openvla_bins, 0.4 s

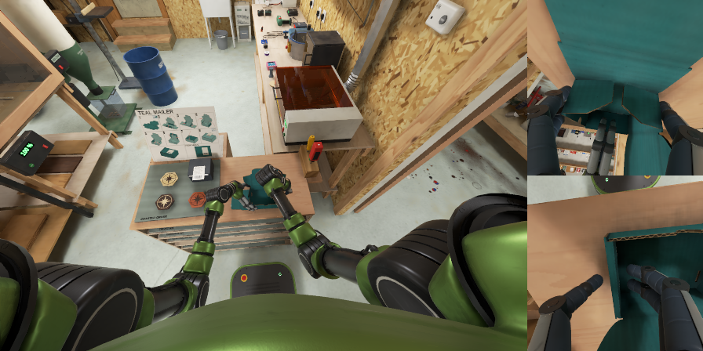R 83 101 925, -1 47 88, -100 5 -4, 32, tips 0 -26 145, 12 24 146, -12 24 147. L -59 114 930, 65 38 66, -12 -80 58, 117, tips 0 68 146, 12 -66 147, -12 -67 146. Base. Camera 1761, 0 -53 -85

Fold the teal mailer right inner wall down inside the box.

144 118 114 127 106 141 59 128 130 128 128 128 128 128 128 128 128 127 126 128 128 128 238 128 130 127 128 126 128 128 126 128 128 128 128
